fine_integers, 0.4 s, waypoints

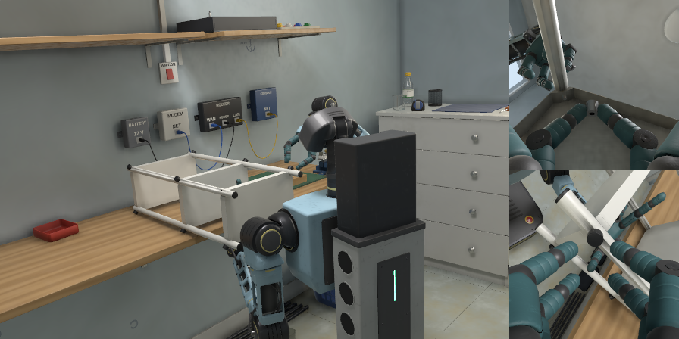R 322 -27 999, -11 66 -74, 49 69 54, 29, tips 18 -22 131, 19 23 131, -19 22 131, -19 -23 131. L 323 89 939, -9 -43 90, -24 88 40, 112, tips 19 92 115, 19 -92 115, -19 -14 131, -19 10 131. Base. Camera -992 760 1346, 87 -43 -23, -45 -89 -8
32235,-2662,99852,-6294,-26183,-9557,2880,1841,-2231,13128,1857,2269,13127,-1857,2208,13121,-1857,-2255,13139,32267,8916,93944,4376,-1469,2159,11170,1903,9233,11497,1857,-9166,11519,-1857,-1418,13141,-1857,1007,13113,0,0,0

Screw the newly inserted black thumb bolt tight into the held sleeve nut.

32231,-2641,99850,-6295,-26185,-9542,2896,1841,-2293,13127,1857,2278,13122,-1857,2204,13131,-1857,-2229,13151,31516,5062,94585,7638,-2692,1020,11170,1902,9236,11496,1857,-9184,11502,-1857,-266,12680,-1857,-251,12529,14,-14,0
